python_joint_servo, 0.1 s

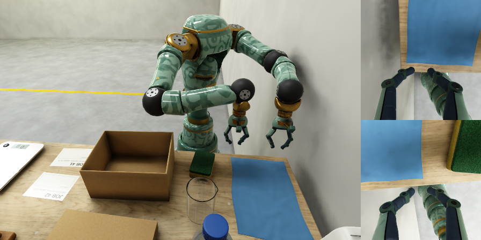R joints 61 52 -56 111 -111 103 6, 390 -207 70, 6 -6 -100, -73 -68 0, 17, tips 0 -14 96, 0 14 97. L joints 83 -7 -81 51 -107 78 -79, 486 -119 69, 15 -17 -97, -73 -68 1, 18, tips 0 15 96, 0 -14 97. Torso joints 398. Camera 681 -649 490, -66 51 -55, 62 78 -2
right.servo_j([1.058, 0.911, -0.974, 1.930, -1.945, 1.801, 0.112])
right.gripper.move(0.017)
right.move_thumb(0.000, -0.014, 0.096)
right.move_index(0.000, 0.014, 0.097)
left.servo_j([1.456, -0.128, -1.413, 0.887, -1.861, 1.368, -1.387])
left.gripper.move(0.018)
left.move_thumb(0.000, 0.015, 0.096)
left.move_index(0.000, -0.014, 0.097)
torso.move(0.398)

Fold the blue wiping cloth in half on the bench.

right.servo_j([1.054, 0.907, -0.978, 1.923, -1.952, 1.793, 0.109])
right.move_index(0.000, 0.015, 0.097)
left.servo_j([1.451, -0.136, -1.415, 0.865, -1.862, 1.360, -1.400])
